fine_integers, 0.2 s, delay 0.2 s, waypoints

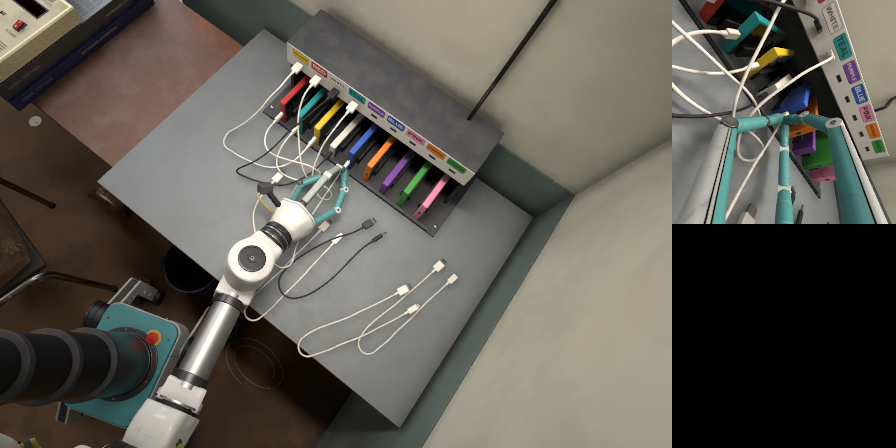R 560 -409 48, 92 -29 -26, -14 -87 48, 0, tips 0 -6 199, 2 2 196, -6 4 199. Base. Camera 180 -464 841, 32 3 -95, 33 -94 8
56021,-40947,4767,21585,2273,15216,0,0,-615,19869,187,170,19604,-613,419,19934,0,0,0

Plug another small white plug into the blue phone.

55818,-40917,4686,21514,2347,15166,0,0,61,19655,-320,-132,19599,307,-192,19617,23,-65,2
